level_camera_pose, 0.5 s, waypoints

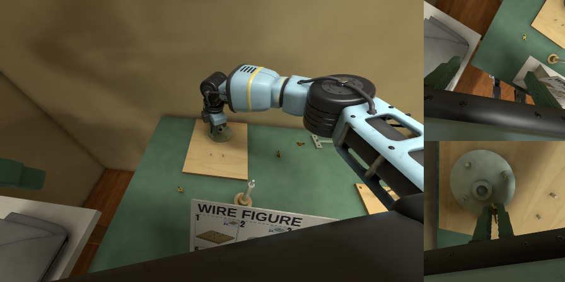R 8 489 433, 0 100 -1, 39 0 -92, 12. L -249 153 60, -5 97 24, 98 1 17, 110. Base. Head -10 52. Camera 534, 0 79 62, 100 0 0
R502622358500600499539500408012 L438538265495597524598501517110 B500500500 E500500

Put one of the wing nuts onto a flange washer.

R501623358500600499539500408000
